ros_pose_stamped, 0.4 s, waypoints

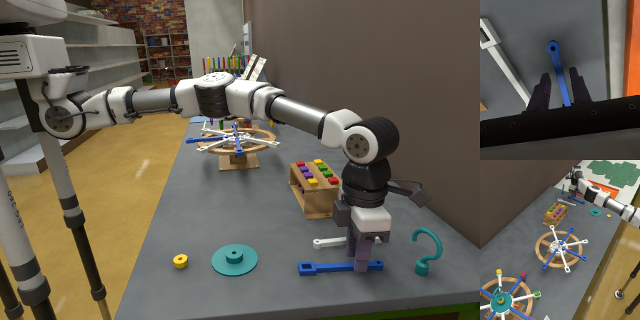R 776 -396 27, 0 1 -100, -20 -98 -1, 30. Base. Camera 497 -791 402, 18 92 -36, 98 -21 -6
pose: {position: {x: 0.7760, y: -0.3958, z: 0.0266}, orientation: {x: -0.995, y: 0.103, z: 0.003, w: 0.006}}
gripper: {position: 0.0299}
base: {forward: 0.0000, left: 0.0000, turn_left: 0.000}

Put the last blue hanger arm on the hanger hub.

pose: {position: {x: 0.7760, y: -0.3953, z: 0.0140}, orientation: {x: -0.995, y: 0.103, z: 0.003, w: 0.006}}
